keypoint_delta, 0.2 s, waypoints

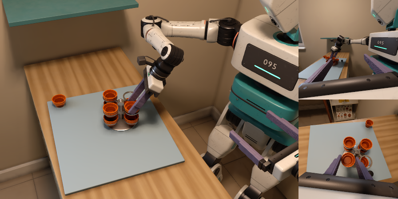R -21 777 855, -50 87 -3, -7 0 100, 56. L 331 618 613, -49 7 87, 86 -14 49, 128. Camera 901, 4 66 75, 100 -5 0

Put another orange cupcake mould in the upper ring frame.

R499503500502500486500500515 L500500500500500500500500500
